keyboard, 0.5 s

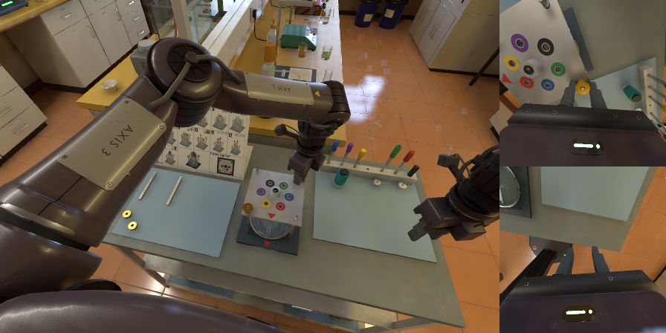R 376 480 200, 0 100 0, 100 0 7, 34. L 151 558 409, 0 100 0, 64 0 77, 26. Base. Camera 752, 0 78 63, 100 0 0

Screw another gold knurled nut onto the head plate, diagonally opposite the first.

L> a1 e64 x26
